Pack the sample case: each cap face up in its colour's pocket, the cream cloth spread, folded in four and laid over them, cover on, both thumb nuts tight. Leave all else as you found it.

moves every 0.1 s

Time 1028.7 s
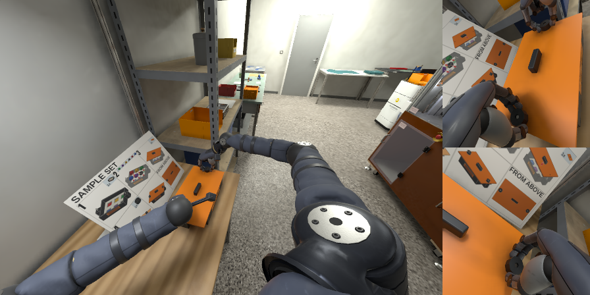C536 R480639394501600500406501533025t515527624i524566625m506568625r490540564l479539557e566575344 L462639329500600500539500408026t516472624i523431625m506431625r490460564l479461557e410590256 E459536

R500499500500535501500t502511498i499494499m500492498r500500497l501500497 L500499500500535499500t500490497i500506498m500506498r500500497e474488487
R500499500500535501500t501508498i500495499m500493498r500500497 L500499500500534499500t500489497i500507498m500507498r500500497l501499498
R500499500500536500500l500500498 L500499499500536499500t499491498i500505499m500505499l501499498
R500499500500537500500r500500497l500500498 L501499499500537500500t499492498i499503499m500504499r500500497l501499498e482482492
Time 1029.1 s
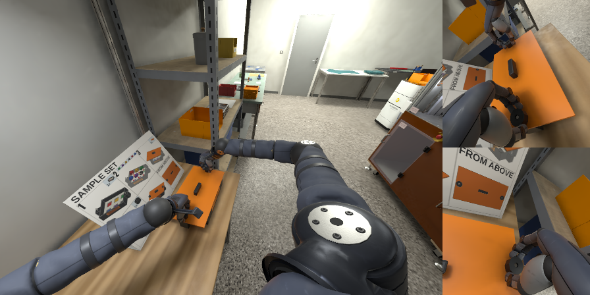C536 R480639394500600500429501571025t515527624i524566625m507568625r490540561l479539555e569574343 L462639329500600500495500400025t515472624i524433625m506432625r490460561l479460555e400585251 E459536

R500499500501538500500t501510498i499495499l500500498 L501500499500537500500i499504499l500500498e486475498
R500499500501537500500t502512497m499492497r500501497l500501498 L501500499500536499500r500499497l500500498
R500499500500536500500t502513496i499494498l500501498 L500499499500535499500t501492498l500500498
R501499500500536500500t502511498i499495499m499493498 L500499499500535500500
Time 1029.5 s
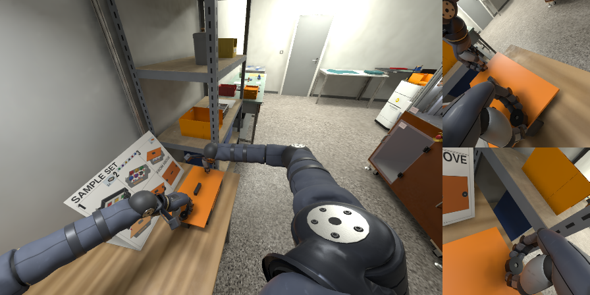C536 R480639394500600500482500598024t515527624i524566625m506568625r491541558l479540552e562578344 L462639329500600499440499420026t515473624i523433625m506431625r491459557l479460552e396576251 E459536

R501499500500536500500t501508498i499496499m500494498r499501498l500501499 L501500499500536500500
R501499499500536500500l500501499 L501499499500536500500i500503499r499499499l500499499
R501499499500537499500r499501499 L501499499500537499500
R501499499500541499500t500509498r500502499 L501499499500542499500
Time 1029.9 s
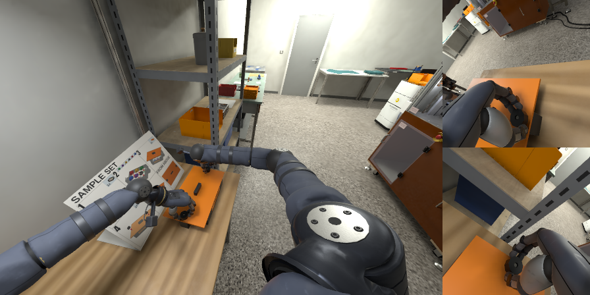C536 R480639394500600500536500593025t516527624i524566625m507568625r490542556l478541551e550582345 L462639329500600499407500463026t515473624i524433625m506432625r490458557l478459551e400578254 E459536

R501499499500546500500t500511497i499494498m499493497e455508501 L501499499500548500500r500498499
R501499499500535500500t501513496m499492497 L502499499500536500500t500490497i500504499m500505498
R501499498499516499500 L502499498500516499500t499491498i500503500m500504499
Rt501512497m500493498 L502499498501504500500t499489498i499503500
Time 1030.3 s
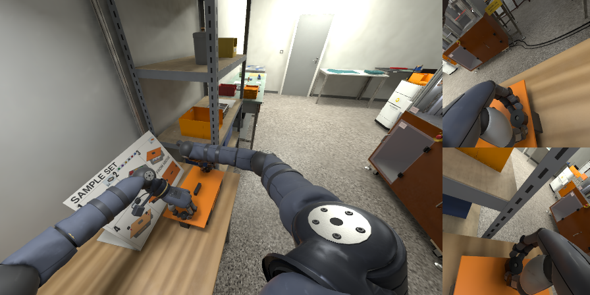C536 R480639394500600500570500572024t516527624i524566625m506567625r490543556l478541551e537585345 L462639329501600499400501502026t516473624i524433625m506433625r490457556l478458551e410580260 E459536

R501498498500500500500 Lt499487497i499504500m500504499
Lt500487497i499504499
R501499498500495500500t500505499i500497500m500497499 L502499499500496500500t500494498i500502499m500502499
R501499498500489500500t500499500i500501500m499500500 L502499499500490501500t500501500i500499500m500499500
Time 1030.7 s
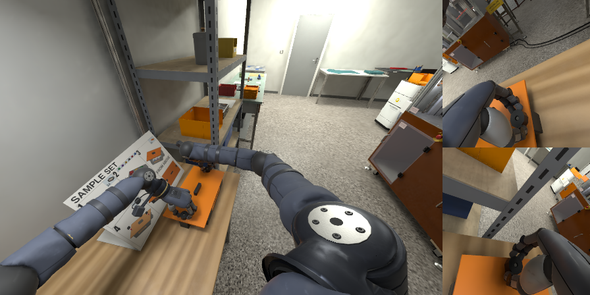C536 R480639394500600500567500574025t517527624i524567625m506568625r490543556l478541551e538585345 L462639329501600499400501499026t514474624i523434625m506433625r490457556l478459551e410580260 E459536

R501499499500477500500t500498500i500502500m500502500 L501500499500477501500t500502500i500498500m500498500
R501499499500463500500t499497500i500502500m500503500 L501500499500463501500t501502500i500496500m500497500
R501499499500458500500 L501500498501458500500
R500499499500460500500i500501500m500501500e537488499 L501499499501460500500
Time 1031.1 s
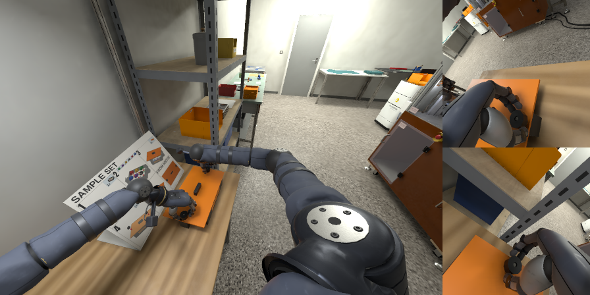C536 R480639395501600500522500598030t517524624i524569625m506571625r490543556l478541551e550583346 L462639329500600500413500450032t515477624i523430625m506430625r490457556l478459551e400580254 E459536

R500500499499462501500t499499500i500501500r500499502l501498502 L500499500500463500500r500501502l500501502e485493488
R500500500499464501500t499499500i500501500l501498503 L500500500500464500500r500502504
R500500500500465500500 L501500500500465500500t500501500i500499500m500499500r500503505l500502505
R500500499500464500500t499499500r500497504l500499504 L500500500500465500500r500501506l500501503
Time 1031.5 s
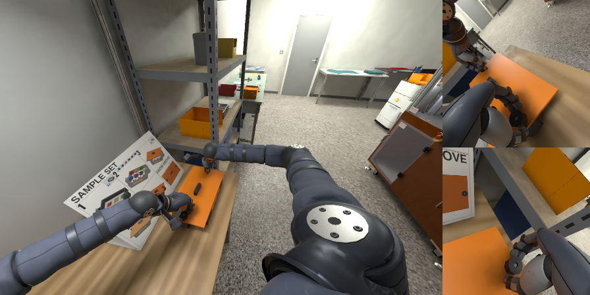C536 R480639394501600500469500595032t516523624i524570625m506571625r490542558l479539554e562578344 L462639329499600499450499413033t515477624i524430625m506429625r490460560l478460555e396578251 E459536

R501500499500464501500i500501500m500501500r500498506 L500500500500464500500r500501504
R501500500500464501500l500499503e516486498 L500499501501463500500r500500504l501500502
R501500500499464501500r500500504 L500499501501463500500
R500499500500464500500l501500502 L500500501500463500500
